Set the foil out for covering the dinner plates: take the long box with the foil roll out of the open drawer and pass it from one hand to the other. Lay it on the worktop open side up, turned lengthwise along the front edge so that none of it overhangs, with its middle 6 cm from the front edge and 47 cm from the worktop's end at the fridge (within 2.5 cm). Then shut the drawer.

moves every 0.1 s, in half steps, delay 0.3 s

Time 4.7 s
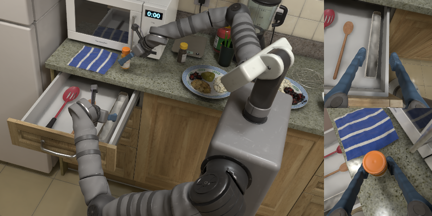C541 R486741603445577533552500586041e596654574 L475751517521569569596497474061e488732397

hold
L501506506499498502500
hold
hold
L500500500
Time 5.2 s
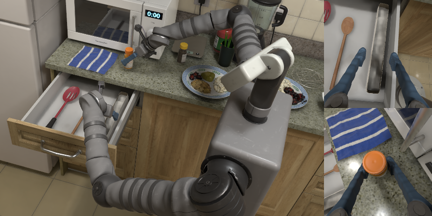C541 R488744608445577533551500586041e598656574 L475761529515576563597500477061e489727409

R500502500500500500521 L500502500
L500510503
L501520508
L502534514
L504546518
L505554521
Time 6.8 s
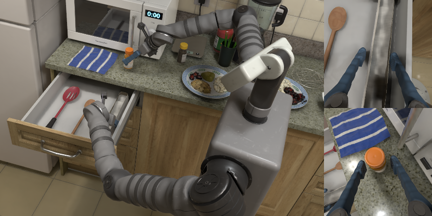C541 R492739605445577533551500586062e604656574 L477781536515577563597500477061e496730417

R512472412498468499520 L499502502
R501484410500464497500
R498490407500462497500 L497498500
R495492408500462497500 L496488499496500502496
R495494408498462499500 L495472496490500503500
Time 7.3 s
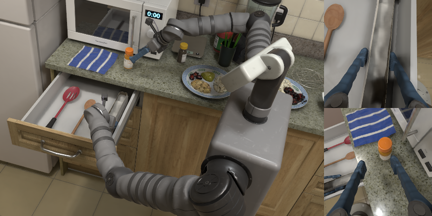C541 R499728593442577527542500591062e619660573 L477784538515576563597500477050e497729419

R495494408498462499500 L493448493481500506500
R497494409498462499500 L492426487471500506500e455418524
R497494409498462499500 L488410476463500507500
R495494408498462499500 L486404465459500510500
R497494409500462500500e490490500 L482410443465500507500
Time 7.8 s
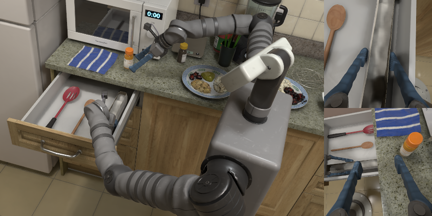C541 R498726575438577512518499598082e621661573 L477781537514579559597500477050e496727420

R496494406500462500500e484486501 L479418423
R498494407500462500500e483482500 L478420415498500499500
R496492406498462499500e476476500 L481414420515502493500
R497494409498462499500 L487414436524512490500
R497492409498462499500 L494418451527524490500
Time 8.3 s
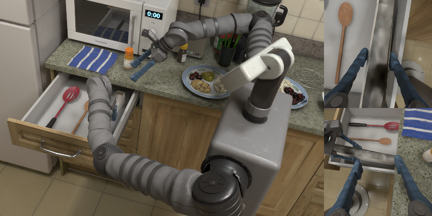C541 R498725557437578496493499600082e619659573 L474764530508591540597501478050e486709422

R497494409500462497500 L497438463523536489500
R497494412500464497500 L500454473517544490500
R497496422498468499500 L502468480513548492500
R499496433498472499500 L505474484509550494500
R499496450500480500500 L508476489509550494500
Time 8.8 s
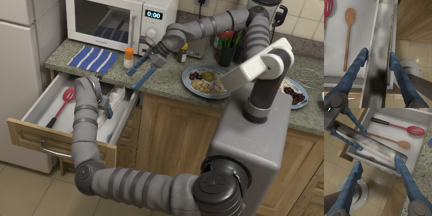C541 R497723539441578481468499595082e614654573 L471749517517585549595499468050e477709405

R500498466500486500500 L510476490508550496500
R500498480 L510476493509550494500
L512474494508550496500
L512476497506548495500
L512478497505544496500
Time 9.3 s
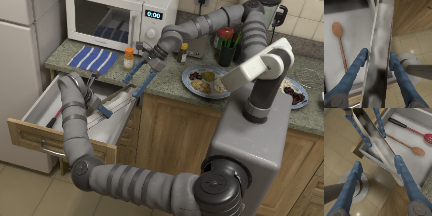C541 R496723527446579471452499588082e608649572 L472744514538581546579498438050e475703406

L510482497505534496500
L507486497504524498500
L503490500
hold
L502496501501504498500
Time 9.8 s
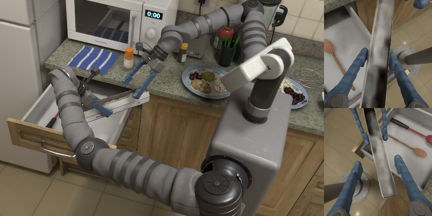C541 R496722525446579470451500587082e607648572 L474739513553577535556499417050e477694416

R500500500500498500500
hold
L500500500
hold
R498502499500500500488
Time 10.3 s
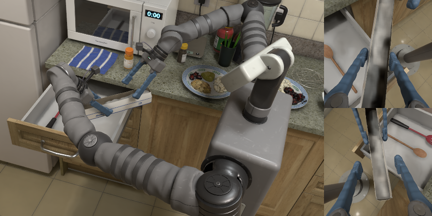C541 R496723525447579470450500587082e607649572 L475738513556577532550500414050e478692419

R495510496
R486520492
R476538485
R465552480500502500500
R459562475
R456564476
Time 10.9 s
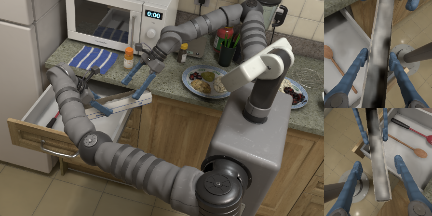C541 R496724525447579469450500587080e606648572 L475738513556576532550500413050e478692419

R462556477e429502493
R471546482e445506495
R483528490
hold
hold
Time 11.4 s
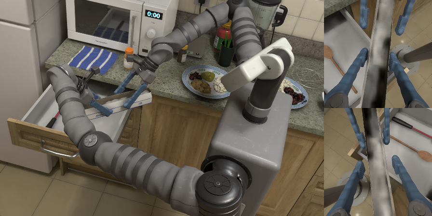C541 R488735521447579470450500587070e591645571 L475738513556576532550500413050e478692419

R500500500500500500477
R500500500
hold
hold
hold
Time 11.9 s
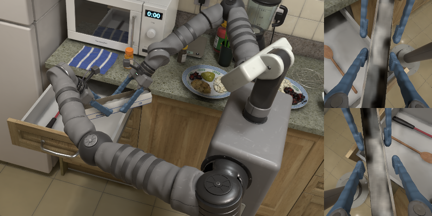C541 R486738520447579470451500587070e587646570 L475738513556576532550500413050e478692419

hold
R500500500500500500496 L501500498500500500524
hold
hold
hold
L498498499
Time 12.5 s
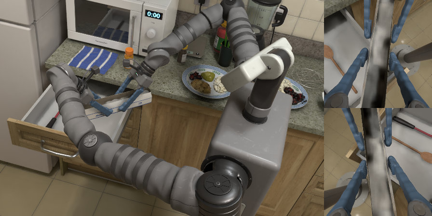C541 R486738519447579470450500587050e587646570 L475738513556576532550500414050e478692419

L494492495
L484480491
L467456481
R500498503 L455436467
R505500511499504502500 L451422442500494500500
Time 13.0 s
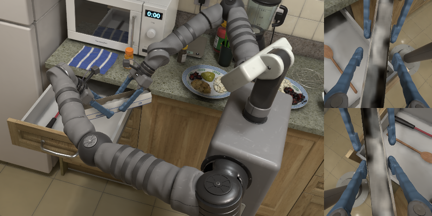C541 R486738520447579470451500587050e587646570 L475738513556576532550500414074e478692418

R511500525499510502500 L456426414499488502540e453490402
R525502550499518502500 L475440388499478502540
R537502579500528500500 L493458369497472500540
R548504604500534500500 L506472359498468499540
R554504620501540498500 L513478356498468499534
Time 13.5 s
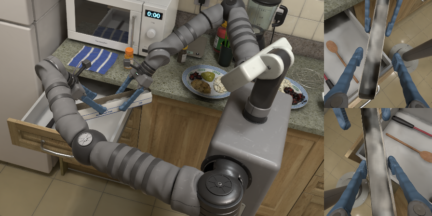C541 R487739521446579470451500587050e588647571 L467727505555577534552500415075e474686412

R559504629501542498500 L514480355498468499500
R561504631501544498500 L516480356498470499500e509542334
R559504624500542500500 L516482366498472499500
R554506613500538500500e614628496 L515486377498474499500
R549506607502536501500e605682485 L514486382498474499500
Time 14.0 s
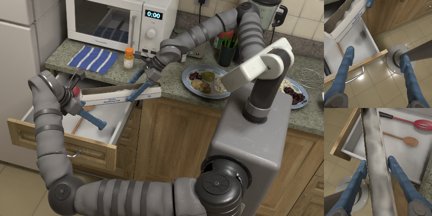C541 R495739540441579483472500596050e607653573 L467720479546577544569500427123e466695377

R551506611500538500500e592706472 L513486376498472499500
R556508620500542500500e577686462 L513484366498470499500
R562514626500544500500 L513482359498470499500
R560522615501540498500 L514480357496470499500
R547536588501530498500 L516480356496468499500
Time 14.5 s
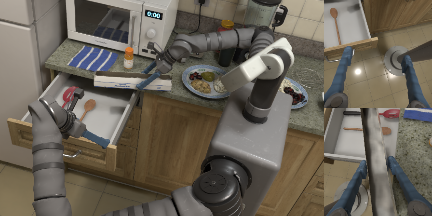C541 R506740562438579498497500600050e629680572 L469717454536578552582501442124e471701349

R529544558501520498500 L515482360496468499500
R517542532 L513484366498470499500
R508534513 L513486383498476499500
R504520505 L510488411498482499500
L506492440498488499500
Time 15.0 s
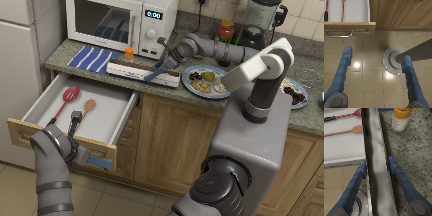C541 R516745582439579512521501598050e638700565 L472713426524579557592500462124e485698319

L503494468
L501498486
hold
hold
hold
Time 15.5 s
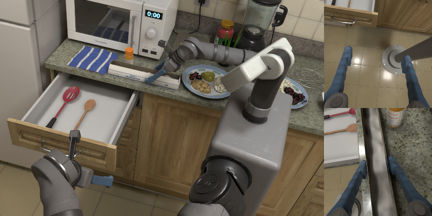C541 R517749584440579514523500597050e639702564 L473711409516579559597500474124e499690302

hold
R500504500501500498528
hold
hold
hold
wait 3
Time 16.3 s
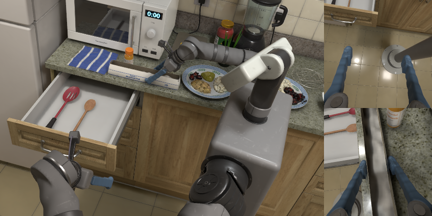C541 R517749584440579514523500597050e639702564 L473711408516579559597499474124e500690302

R500502500500500500500
hold
hold
R503496500
R508486499
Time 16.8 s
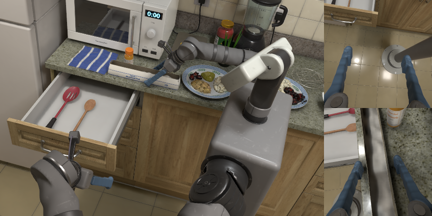C541 R517749584440579514523500597078e638701565 L473711408516579559597499474124e500690301

R517466497
R532436493
R545410486500498500500
R558392475502494504500
R560400457503484507500
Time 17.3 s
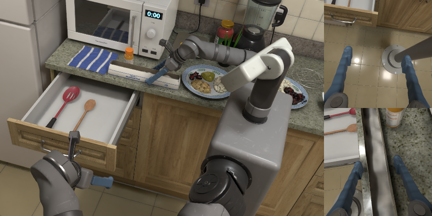C541 R518746584440579514523500597078e639702564 L473711409516579559597499474124e500690302

R553434440505474514500
R541472426507464517460
R529504415508458523460
R521518406510456524460
R517528398508454526500
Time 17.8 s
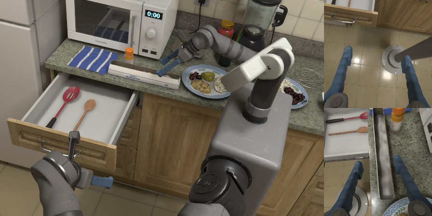C541 R528729577435576510515499599078e647707558 L473711408516579559597499474124e500690301

R513534391508454526460
R507542381507456527460
R500550374506458529463
R490558367506462529500
R482562364506466526500
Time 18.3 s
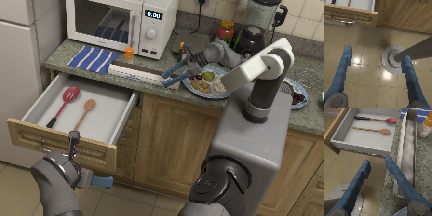C541 R532733558423564494485492599032e656721543 L473711409516579559597499474124e500690301

R472568364502474524500
R465572368502480521500
R454576373500488517500
R449578376498494513500
R444580380496500512500
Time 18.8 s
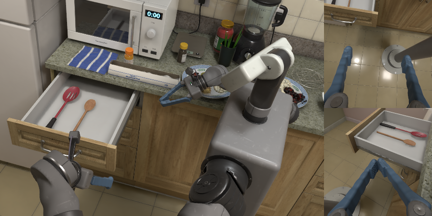C541 R529745532416550477465484592000e661732526 L473711409516579559597499474124e500690302

R440580382495502511500e462572403
R437582385495504511500
R436582384495504511500
R436582384496504509500
R434580386495506511500
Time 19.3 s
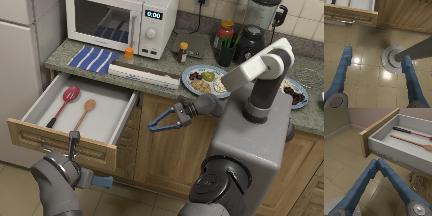C541 R518761508412541475465482592000e658744510 L473711409516579559597499474124e500690302

R430578388492510514500
R426572397487518518500
R426558412484526523500
R429544431480530528500
R435530450479534529500
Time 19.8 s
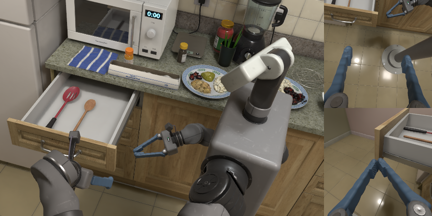C541 R505777486408532477471483594000e648755488 L473711409516579559597499474124e500690302

R442524468477536528500
R448520480477538528500
R454518489477538528500
R456514496479538529500
R458506497479536529500
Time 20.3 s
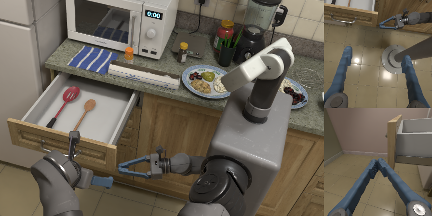C541 R491784474401511494493493600000e639760478 L473711408516579559597499474124e500690302

R458500500479536532500
R460498501479536532500
R463496500481534530500
R468496499484528525500
R476496500486522519500
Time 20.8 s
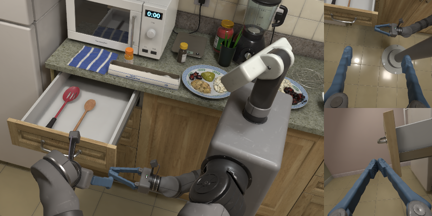C541 R482786473402493519518509598000e624765486 L473711409516579559597499474124e500690302

R484496501491516513500
R492498501
hold
hold
hold
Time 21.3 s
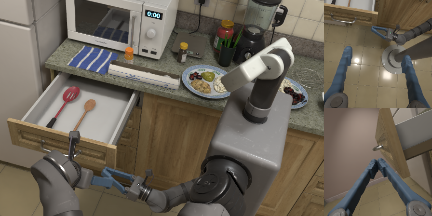C541 R477785473409481536532522592000e610767476 L473711409516579559597499474124e500690302

R501500508
R504500518
R507500532
R510500547500502500500
R515500565500508497500
R519502583498514496500
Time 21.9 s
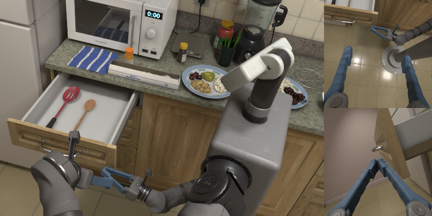C541 R477785474409481537533523592000e609767475 L473711408516579559597499474124e500690302

R523500608497524493500e527496497
R527500623497528490500e526496492
R530500633498532489500e522496486
R532500637497532488500e518496488
R532500639495532489500e511498488
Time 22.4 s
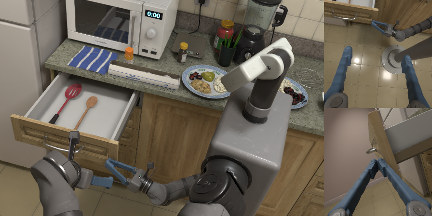C541 R480786487411483543539523589000e613767479 L473711409516579559597499474124e500690301

R531502638495532489500
R531502638495532489500
R532502639495532489500
R534500638493532490500
R532500637493532490500
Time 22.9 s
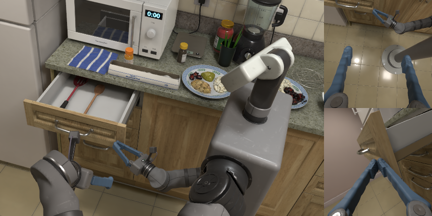C541 R486786513421490561558521578000e616766476 L473711408516579559597499474124e500690301

R532500637493534490500
R532500637493532490500
R532500637491532491500
R533500635491532491500
R531500631493528493500
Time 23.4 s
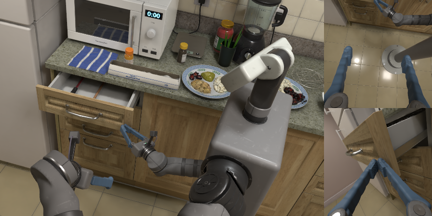C541 R492786540436498577575519563000e613767475 L473711408516579559597499474124e500690301

R528502622493524493500
R524502606495516496500
R522500590497510498500
R516500571
R515500555
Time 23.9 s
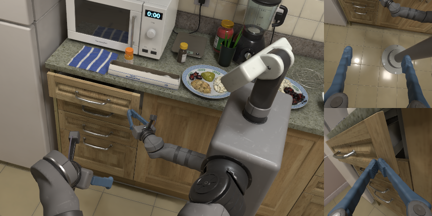C541 R498786566453505588587518546000e605767476 L473711408516579559597499474124e500690301

R510500541
R508500530
R503498520
R501498508
R500498497
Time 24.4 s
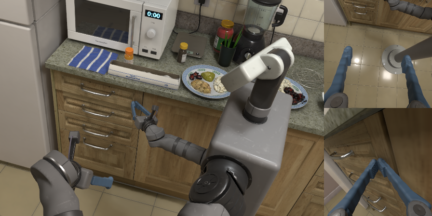C541 R502786580457507590589517542000e603768483 L473711409516579559597499474124e500690301

R496496482
R491494451
R485490418500500500540
R492486388500500500540
R501480375500500500540
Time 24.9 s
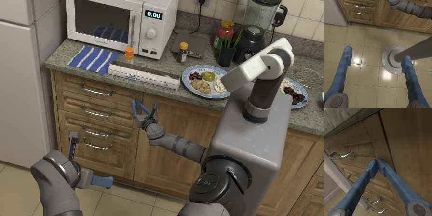C541 R502786581457507590589517542000e603768483 L473711409516579559597499474124e500690302

R513476373500500500540e537488425
R520474384502500501540e545488441
R521478409502500501540e541490463
R517484436502500501540e533494482
R509490464500500500540e519496494
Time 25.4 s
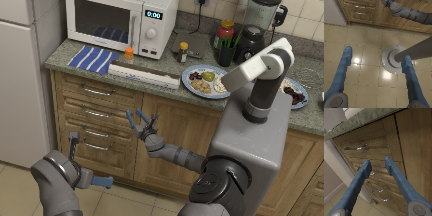C541 R501782559457507590589517542047e605767470 L473711408516579559597499474124e500690302

R505496484500500500536
hold
hold
hold
hold
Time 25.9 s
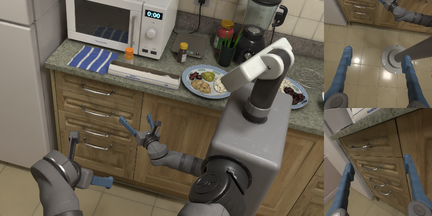C541 R504780549457507590589517542124e611765465 L473711408516579559597499474124e500690302

hold
hold
hold
hold
hold
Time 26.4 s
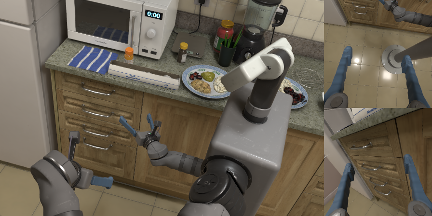C541 R504780549457507590589517542124e611765466 L473711408516579559597499474124e500690301

hold
hold
hold
hold
hold
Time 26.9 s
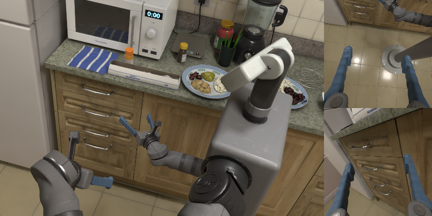C541 R504780549457507590589517542124e611765466 L473711408516579559597499474124e500690301

done
